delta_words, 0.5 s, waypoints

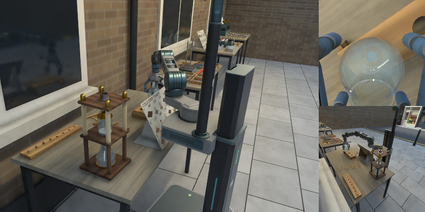R 2 704 1979, 0 100 -1, -98 0 18, 129, tips 0 -74 158, 74 0 157, 0 74 158, -74 0 158. Base. Camera 835, 2 39 92, 100 -6 0

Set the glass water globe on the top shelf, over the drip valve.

R down 17 tipaway 0 close 7t500505500i493500500m500495500r505500500 B500500500
